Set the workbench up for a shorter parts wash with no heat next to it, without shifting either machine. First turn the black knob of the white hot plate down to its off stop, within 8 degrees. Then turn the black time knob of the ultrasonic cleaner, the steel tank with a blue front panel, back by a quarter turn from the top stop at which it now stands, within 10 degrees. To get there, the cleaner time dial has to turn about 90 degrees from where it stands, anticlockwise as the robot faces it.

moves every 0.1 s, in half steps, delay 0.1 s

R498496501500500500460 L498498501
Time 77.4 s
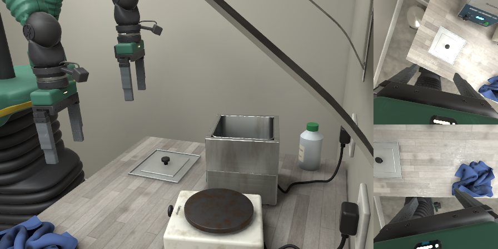C519 R426574424500600500483500401110e381444444 L459558486500600500483500401110e405451528

R506500498502502496460
R517506493506504491460
R533514484513506483467
R547522473517510475500
R557526466520512470500
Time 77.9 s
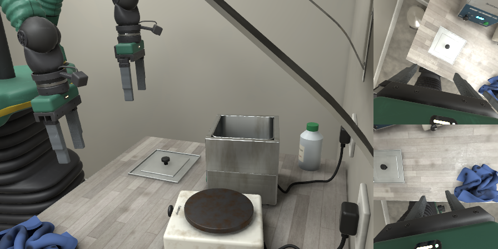C519 R431576421508599506480508402055e383445441 L459558486500600500483500401110e406451528

R559526459521512467500
R560524456521512467500 L497496502
R560524456519514469500
R561522458519514469500
R561522458521514467500
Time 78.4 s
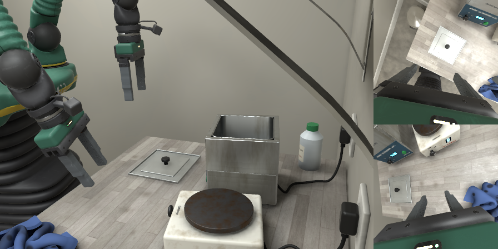C519 R447584411535591521474531409055e384454418 L459558486500600500483500401110e405450528

R559520459521512467500
R559520462521512467500
R558518467521514467500
R558516470521514467500
R557516476521514467500
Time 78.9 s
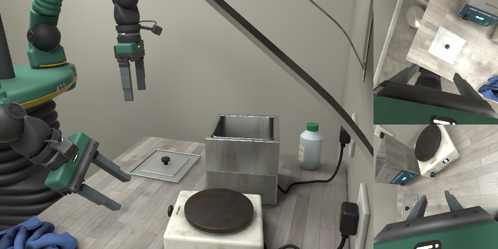C519 R462590400561573532476555420055e376475392 L459558486500600500483500401110e405450528

R554514483520514466500
R550512491519514469500
R546510496518512470500
R537508503516510474500
R525504507511508482500
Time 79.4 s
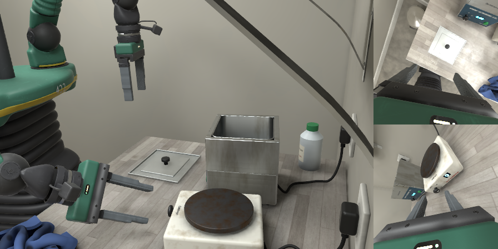C519 R476595396581548535485573433055e366504378 L459558486500600500483500401110e405450528

R512500506506506491500
hold
hold
hold
R500496503
hold
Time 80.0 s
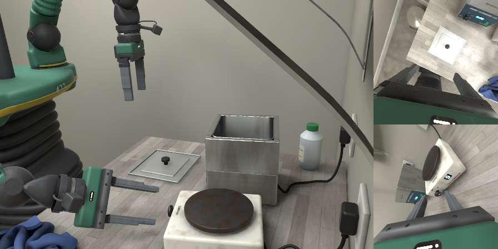C519 R478595397584542533487576437055e363514377 L459558486500600500483500401110e405450528

R499494506
hold
R498494504
hold
hold
R504506509
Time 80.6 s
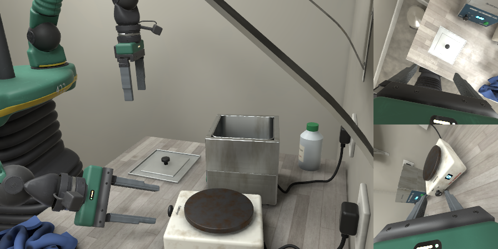C519 R478595397584542533487576437055e363513377 L459558486500600500483500401110e405450528

R511516515
R516522518502498499500
R520522517 L500498503
R524522519
R526516518499500498486
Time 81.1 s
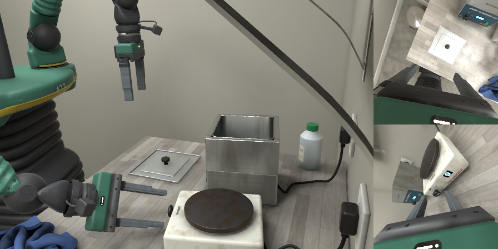C519 R483600400584541535488577437055e366519377 L459558486500600500483500401110e405450528

R519510513
R513504508
R505500504
hold
hold
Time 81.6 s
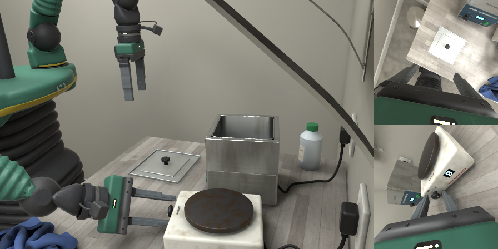C519 R487603402584541535489577437041e370523378 L459558486500600500483500401110e405450528

R500494503500500500460
hold
hold
hold
hold
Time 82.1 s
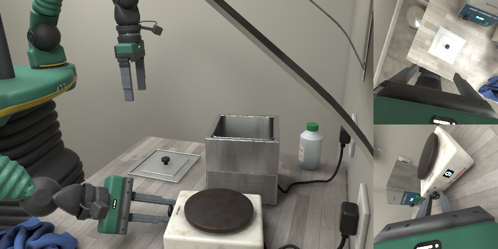C519 R487603402584541534488577437025e370523378 L459558486500600500483500401110e405450528

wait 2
R498494504493500500500
R498494504482500503500
R498496504472500506500
R498496504465500506500
R497496502462500506500
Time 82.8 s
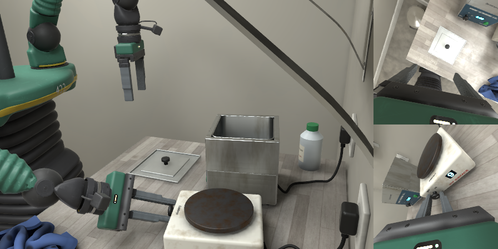C519 R487603402583547529486568428025e368523378 L459558486500600500483500401110e405450528

R497496502462500506500
R497496502462498506500e481540504
R497496502460498507500
R497496502460498507500
R497496502462500506500
